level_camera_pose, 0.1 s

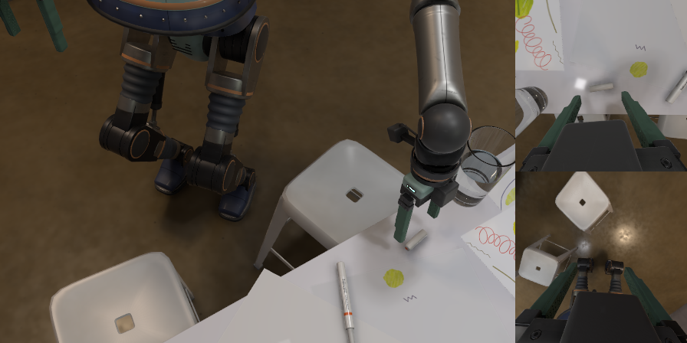R -343 542 642, 0 100 0, -91 0 41, 80. L 273 773 439, 7 99 -8, -81 1 -58, 69. Camera 823, 0 82 58, 100 0 0
R414636411500600500409500541080 L568693360507599492419501442069

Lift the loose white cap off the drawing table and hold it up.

L570697358508599491424500435069
